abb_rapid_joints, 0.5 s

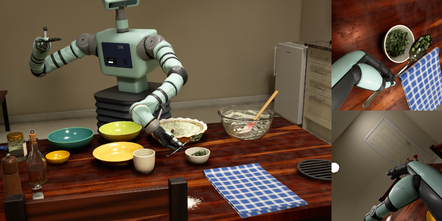R joints 44 54 -16 127 69 -30 119, 469 -73 1223, -4 98 17, 100 4 1, 81, tips 13 -10 103, 18 89 104, 3 90 105. L joints 53 61 -57 60 73 -110 -60, 499 614 852, 13 98 -17, 40 11 91, 0, tips 13 -35 104, 18 -44 106, 5 -44 105. Torso joints 236. Camera 1725 1348 1405, -81 -52 -28, -54 84 -3
T_ROB_R: MoveAbsJ [43.8,53.7,-15.9,127.4,68.8,-30.3,119.0], vmax, fine, tool0;
T_ROB_R: g_MoveTo 80.6;
T_ROB_R: Set_thumb [12.6,-10.3,103.3];
T_ROB_R: Set_index [17.8,89.0,104.3];
T_ROB_R: Set_middle [3.4,89.6,105.3];
T_ROB_L: MoveAbsJ [52.9,60.9,-56.9,60.1,72.7,-109.8,-59.7], vmax, fine, tool0;
T_ROB_L: g_MoveTo 0.0;
T_ROB_L: Set_thumb [13.3,-35.1,104.3];
T_ROB_L: Set_index [17.6,-43.9,105.8];
T_ROB_L: Set_middle [5.2,-43.9,104.8];
Set_torso [236.5];

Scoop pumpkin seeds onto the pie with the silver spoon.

T_ROB_L: MoveAbsJ [52.9,60.7,-56.8,60.1,73.1,-110.6,-58.9], vmax, fine, tool0;
T_ROB_L: g_MoveTo 0.4;
T_ROB_L: Set_thumb [15.5,-64.8,88.1];
T_ROB_L: Set_index [14.8,-20.1,92.8];
T_ROB_L: Set_middle [4.2,-33.2,98.2];
